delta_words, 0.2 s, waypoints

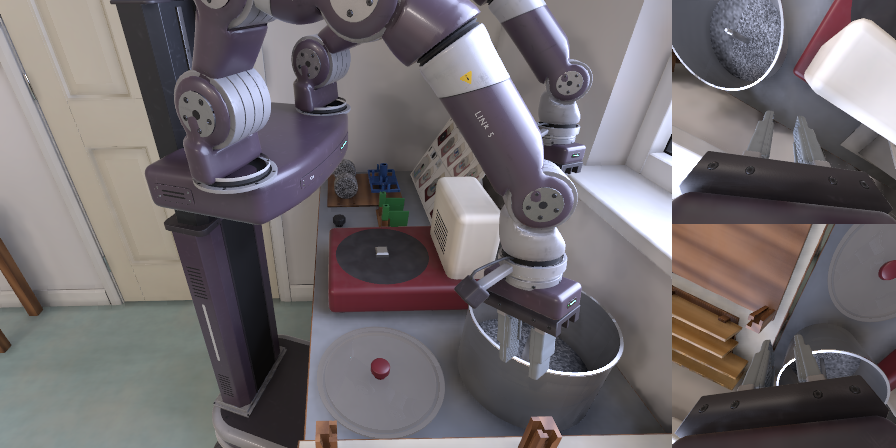R 234 413 323, 10 98 -17, -55 20 81, 30. L 387 368 643, 1 99 -11, -36 11 93, 30. Base. Camera 628, -1 53 85, 100 2 0

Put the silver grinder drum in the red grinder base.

R right 22 down 10 away 6 tipaway 4 cw 17 L left 10 down 24 near 26 tipaway 2 cw 12 tipright 1 B500500500
